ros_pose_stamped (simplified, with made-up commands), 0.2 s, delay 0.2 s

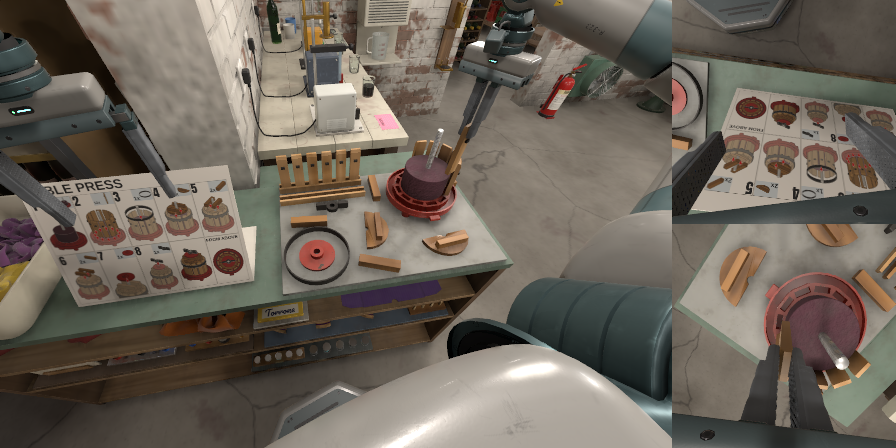R 491 -568 290, 0 1 -100, 97 23 0, 11. L 519 143 335, 0 0 -100, 0 100 0, 128. Base. Camera 124 -36 609, 58 -28 -76, -44 -90 0
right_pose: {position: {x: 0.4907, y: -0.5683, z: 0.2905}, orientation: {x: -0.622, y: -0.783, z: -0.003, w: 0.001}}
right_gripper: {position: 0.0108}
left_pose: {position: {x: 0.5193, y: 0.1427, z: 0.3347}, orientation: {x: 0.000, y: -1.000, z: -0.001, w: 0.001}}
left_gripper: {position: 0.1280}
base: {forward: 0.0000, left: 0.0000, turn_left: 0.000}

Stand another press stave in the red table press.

right_pose: {position: {x: 0.4853, y: -0.5782, z: 0.2018}, orientation: {x: -0.617, y: -0.787, z: 0.000, w: 0.001}}
right_gripper: {position: 0.0000}
left_pose: {position: {x: 0.5196, y: 0.1427, z: 0.3344}, orientation: {x: 0.000, y: -1.000, z: -0.001, w: 0.001}}
base: {forward: -0.0001, left: -0.0002, turn_left: 0.000}
